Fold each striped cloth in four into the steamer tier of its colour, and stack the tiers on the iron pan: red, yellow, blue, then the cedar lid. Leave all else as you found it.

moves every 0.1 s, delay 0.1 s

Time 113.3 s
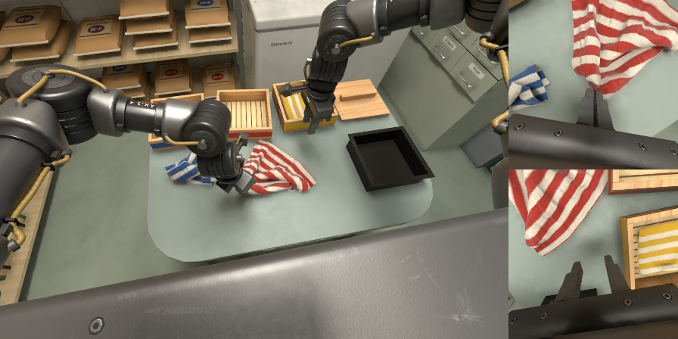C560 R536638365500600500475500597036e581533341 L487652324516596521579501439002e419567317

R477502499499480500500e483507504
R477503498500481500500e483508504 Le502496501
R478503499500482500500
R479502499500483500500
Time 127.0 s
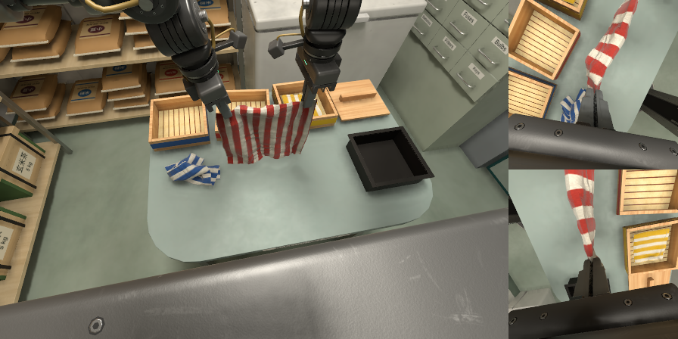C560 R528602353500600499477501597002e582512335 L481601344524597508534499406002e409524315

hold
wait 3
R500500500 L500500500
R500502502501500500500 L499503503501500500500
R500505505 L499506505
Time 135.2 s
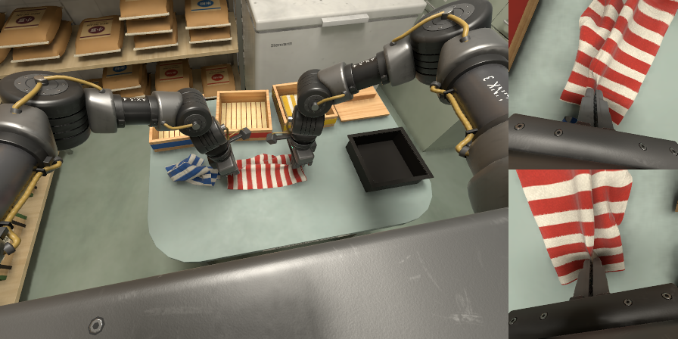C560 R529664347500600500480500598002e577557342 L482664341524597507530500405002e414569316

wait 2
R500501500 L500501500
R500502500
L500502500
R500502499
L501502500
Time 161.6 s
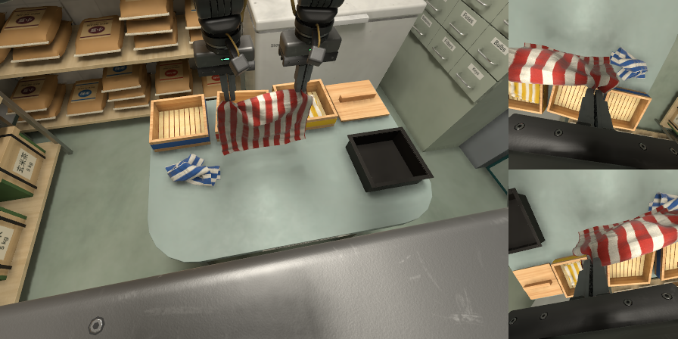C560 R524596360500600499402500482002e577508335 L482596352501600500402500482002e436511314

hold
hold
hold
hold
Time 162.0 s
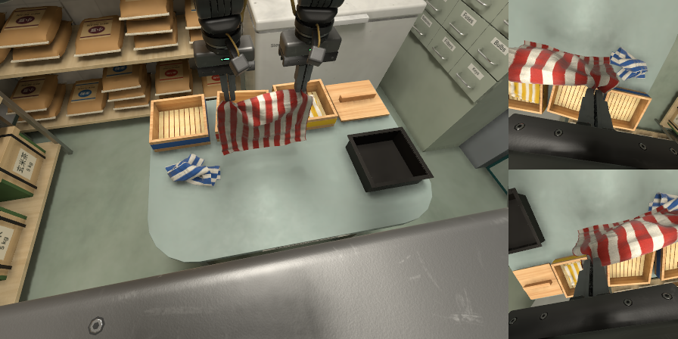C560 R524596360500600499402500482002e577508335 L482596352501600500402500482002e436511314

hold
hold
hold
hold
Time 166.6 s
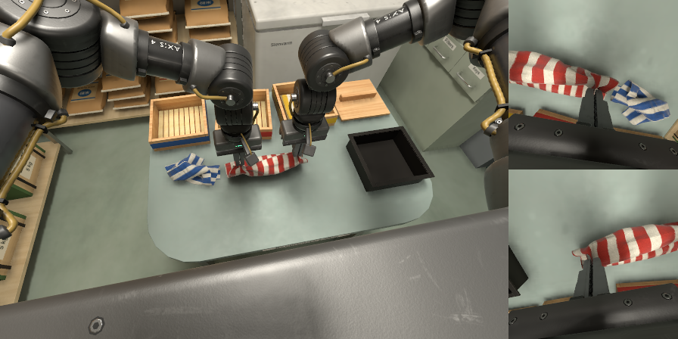C560 R527640341500600500402500481002e578537342 L487640333500600500402500481002e436539320

R503503484 L503503484
R503503483 L503502483
R503502483 L503502483
R503502483 L503502482
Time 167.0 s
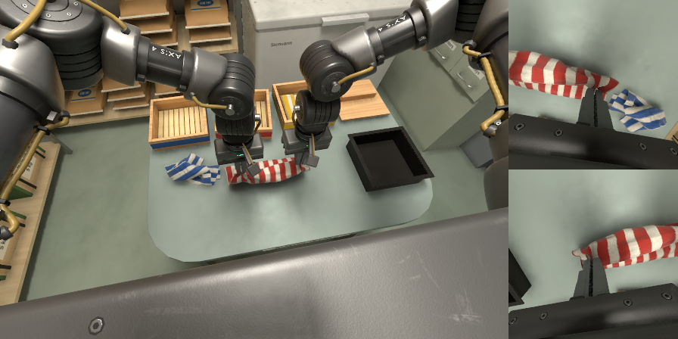C560 R528641335500600500402500481002e579538342 L488641327500600500402500481002e436540320

R503502483 L504502483
R503502483 L503502483
R503502483 L503502483
R503502484 L503502484
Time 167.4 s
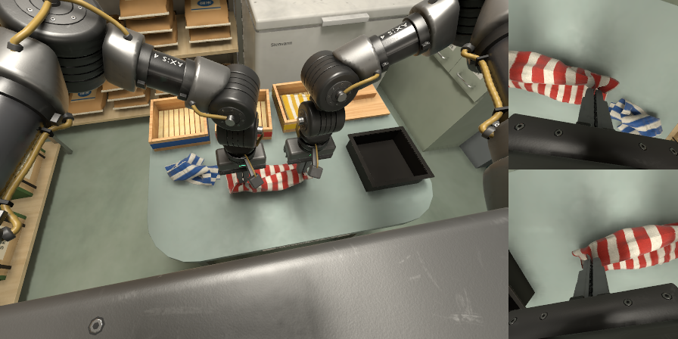C560 R529642329500600500402500481002e579539342 L489642322500600500402500481002e436541320

R503501485 L503501485
R503501486e496498501 L502501486
R503501487e496498501 L502501487
R502501489e495500501 L502501488
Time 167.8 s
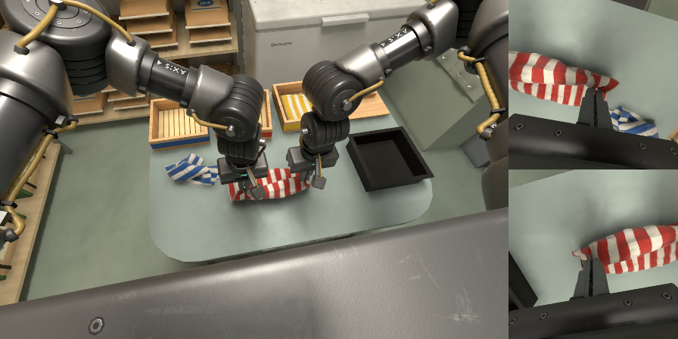C560 R531643323500600501402500481002e578540343 L490643315500600500402500481002e438543320

R501501490e498505500 L502502490
R501501492e498503501 L501501492
R501501493 L501501494
hold
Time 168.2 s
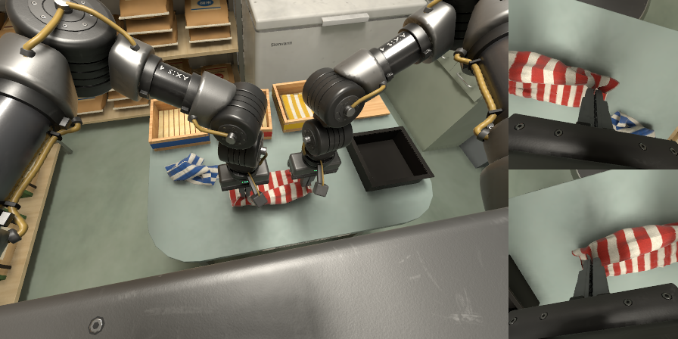C560 R531644320500600500402500481002e577542343 L491644312500600500402500481002e439544320

L500501498
hold
hold
L500500500
hold
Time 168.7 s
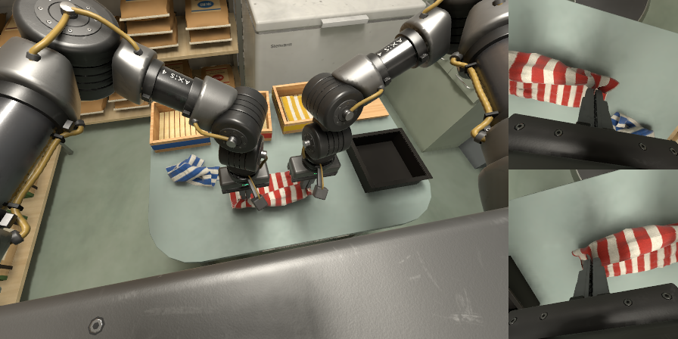C560 R531645319500600500402500481002e577543343 L491645312500600500402500481002e439544320

hold
R500503499500501499500 L500503500
R500507499 L500507499
R500512499 L500512499501501500500
R500515500 L500515499
R500517499 L500517499
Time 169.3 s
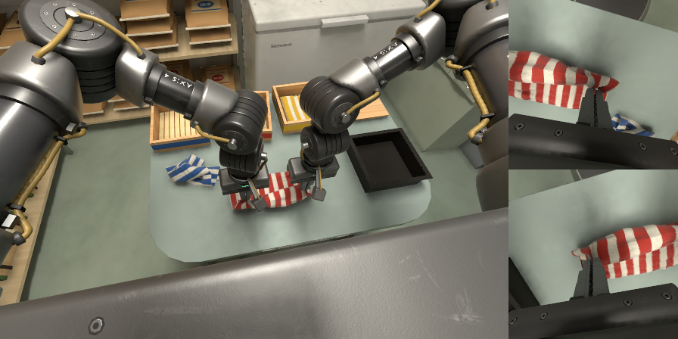C560 R531648319501600500402501482002e576546343 L491648312500600500402500482002e440548320

R500518499 L500518500
R500519499 L500520500
R500519499 L501520500
R500519499 L500520499e499522498
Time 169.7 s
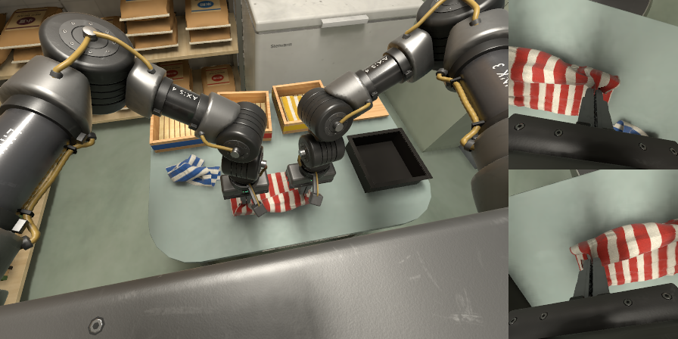C560 R531655319501600500402501482002e576553343 L491655312500600500402500482002e441554320

R500519499 L500518499e494524498
R500517499 L500517499e496524497
R500515499e504517497 L500515499e498516498
R500511499e506516497 L500512499
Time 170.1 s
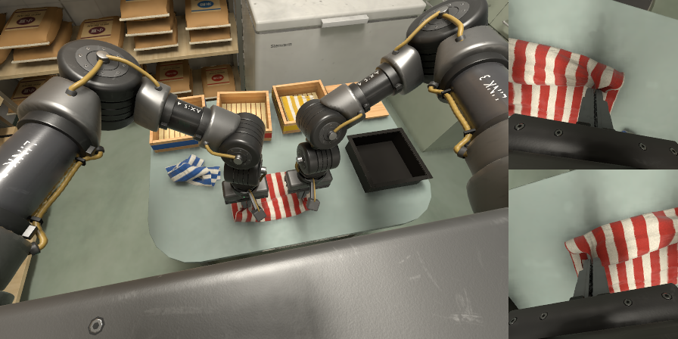C560 R531662319501600500402501482002e576558342 L491662311500600500402500482002e440562319

R501510499e507515497 L500509499
R500505500e504509498 L501505500
hold
hold
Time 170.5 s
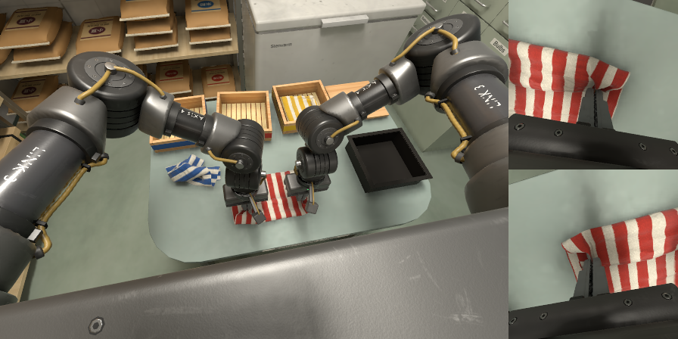C560 R531665318500600500402500482002e578563341 L491665311500600501402500482002e440564319

hold
hold
R500501500 L500501500
R500502500
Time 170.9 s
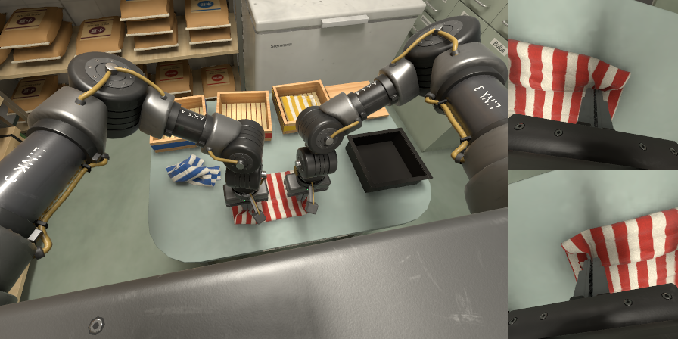C560 R531665319500600500402500482002e578563341 L491665311500600501402500482002e440563319

L500502500
R500502500
R500502500
R500503500 L500501499
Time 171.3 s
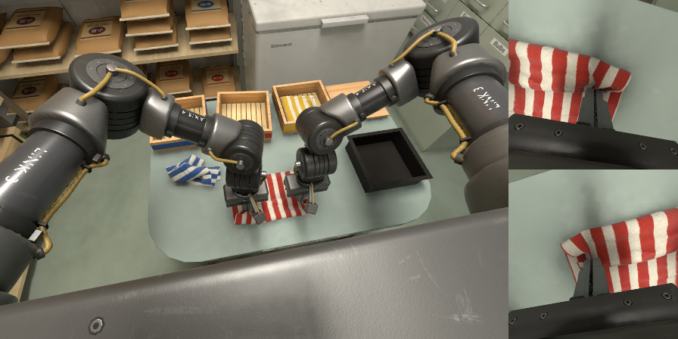C560 R531666319500600500402501482002e578563341 L491665311500600501402500482002e440564319

hold
R500502499
L500501500
R500501499499500500500
hold
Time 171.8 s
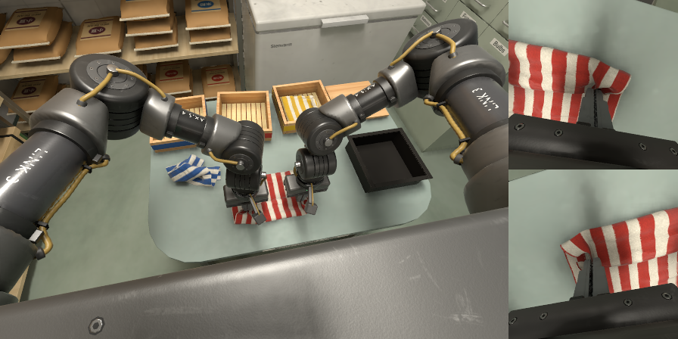C560 R531666319500600501402501482002e578564341 L491666311500600501402500482002e440564318

hold
hold
R501501500500500500510 L499500500500500500510
R502501500500500500506 L498500500500500500507
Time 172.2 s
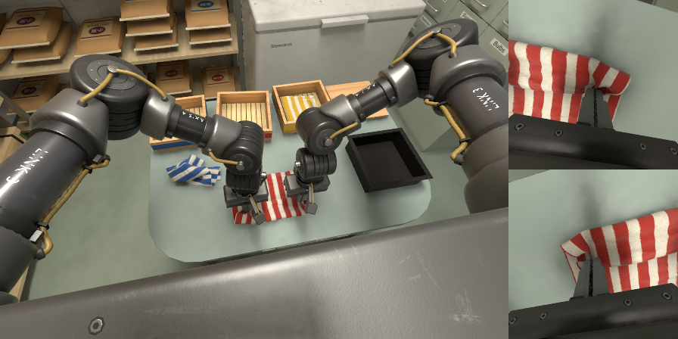C560 R531666319500600500402500482002e578564341 L491666311500600501402500482002e440564318

R503501500500500500510 L496500500500500500511
R503500501 L496500500
R503500501500500500507 L496500499500500500506
R504501500 L497501499
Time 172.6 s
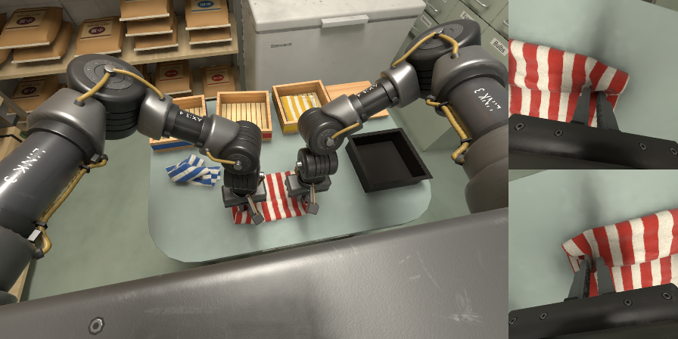C560 R532666319500600500402500482018e579564341 L490666311500600501402500482012e439564319

R504502500500500500506 L497502499500500500512
R504502500 L497503499
R503502501500500500505 L496503499500500500505
R503502501 L496502499
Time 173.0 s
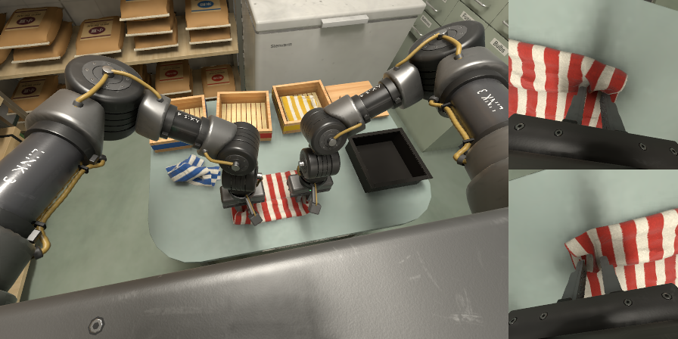C560 R534667319500600500402500482028e581564340 L488667311500600501402500482029e438565318

R503503500500500500505 L496502499500500500505
R504502500 L496502499
R504502500 L497503500
hold
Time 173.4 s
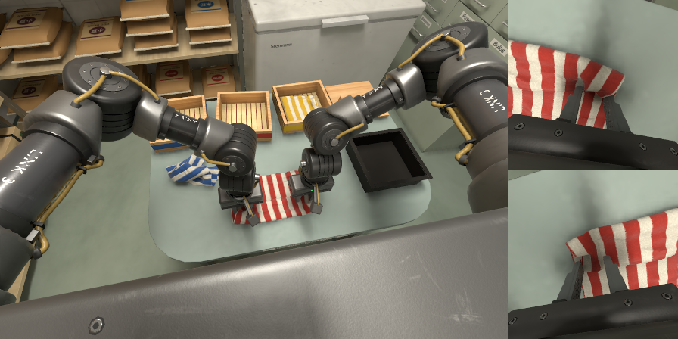C560 R535667319500600500402500482033e582564340 L487667310500600501402500482034e437565319

hold
hold
R501497501 L499497501
R501491501 L499492501
R501486502 L499486501
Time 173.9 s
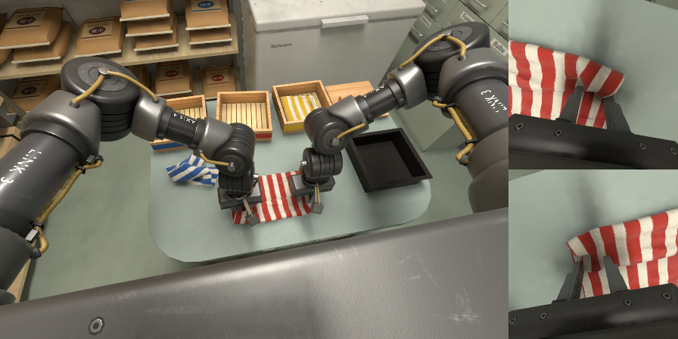C560 R535666319500600500402500482033e583563340 L487667310500600500402500482034e436564319

R500483501 L500483501
R499482501 L500482501
R499484502 L499484502500499500500
R499488504500502500500 L498488504500498500500
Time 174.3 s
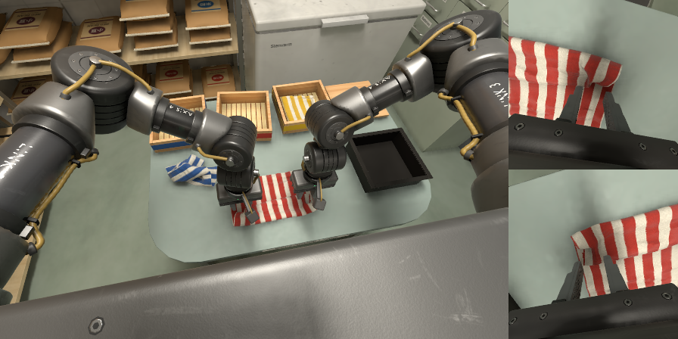C560 R535660320500600500402500482033e583558341 L487660311500600501402500482034e435560320

R499491507500505500503 L498491506500495500503
R499493510500508500500 L497493510500492500500
R499494514500511500500 L496494514500488500500
R498494518500514500500 L495494517499485500500
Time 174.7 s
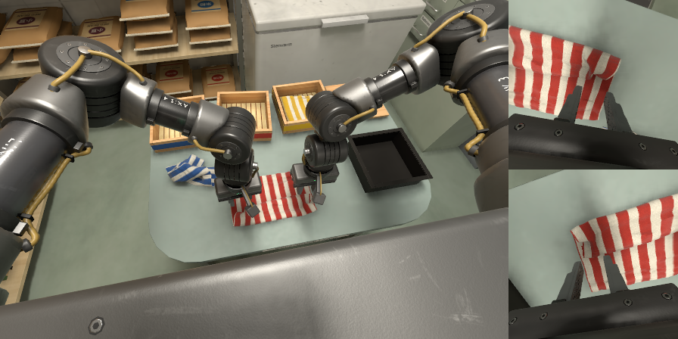C560 R535657322500600500401500489036e584556341 L486657314500600501403500475037e433558320

R498494520500517500500 L494494519499483500500
R498495521500518500500 L493495520500482500500
R498496520500518500500 L493496519500482500500
R498496520500518500503e499492501 L494496518500482500503
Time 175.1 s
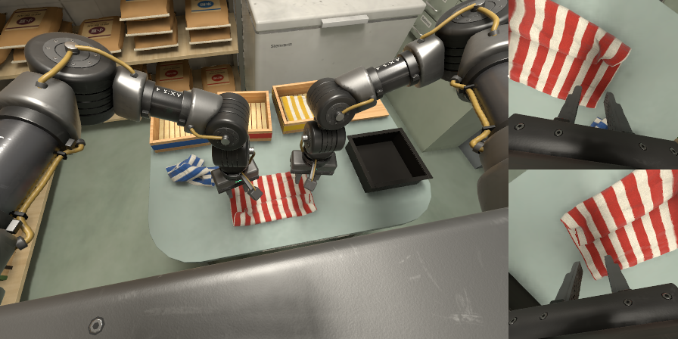C560 R534655330500600500401500511036e585554341 L484655321500600500411500454037e430557320

R498496518500516500500e498493501 L495496517500484500500
R498497515500513500500 L495497514500487500500
R499498511500510500500 L496498511500490500500
R500499507 L498498506500494500500
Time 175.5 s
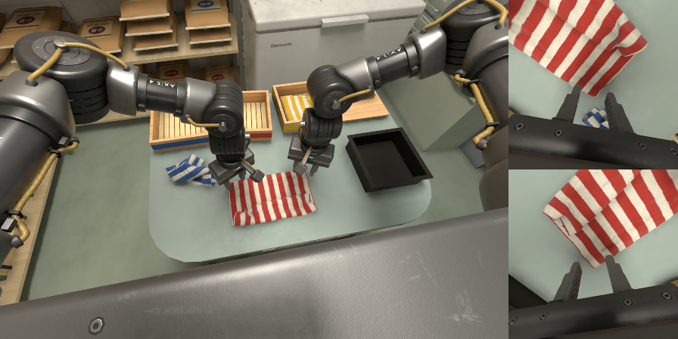C560 R533653336500600500405500530039e585551341 L482653327500600500422500437040e428556320

R500499503
hold
L500500500
hold
R500501499500502500500 L500501500500498500500
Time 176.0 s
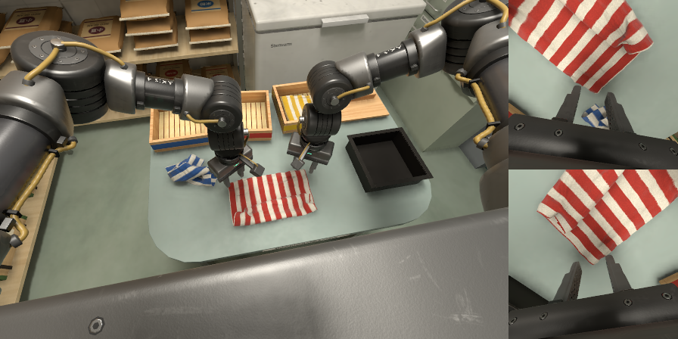C560 R533653338500600500406500533039e585551341 L481653328500600500424500435040e428556320

R500502499500506500500 L501501499500494500500
R500502498500511500503 L501502498500490500503e503501500
R499502498500514499500 L501502498500487500500
R499503498500516499504 L501503498500484500504
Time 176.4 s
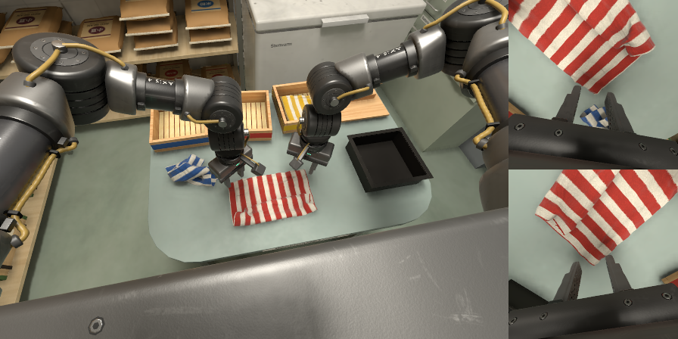C560 R533654337500600500409500542042e585552341 L482654328500600500430500428043e429557320

R499504498500517500500 L501503497500482500500
R499503498500519500500 L500503498500481500500
R499503498500520500500 L500503498501480500500
R499503497500521500503 L501504497500480500503
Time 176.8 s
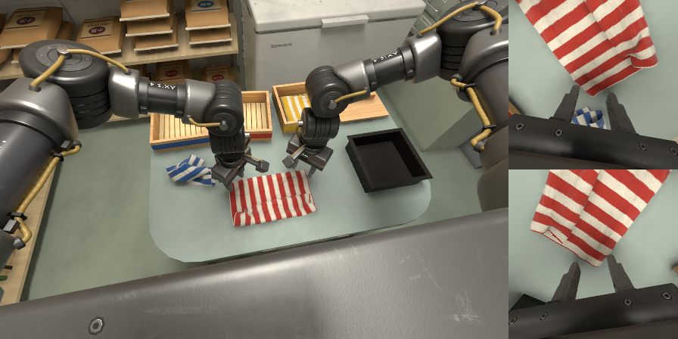C560 R533655337500600499421501562043e584555341 L482655327500600500449500414044e428560319

R499504497501521500500 L502504496500479500500
R499504497501521500500 L501504497500479500500
R499504498500521500500 L501504497500479500500e501505499
R499504498500520500503 L501505497500481500500e503501500
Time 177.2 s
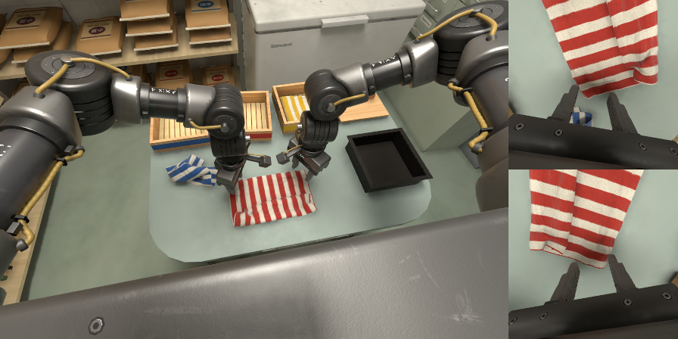C560 R533657336500600500441500581046e585557340 L482657326500600500474500403047e428563319

R499505498500519500500 L502505498500482500500
R499505497500517500500 L501505498500483500504
R500505498500515500500 L501505498500484500500
R500505498500513500500 L500505498500487500505
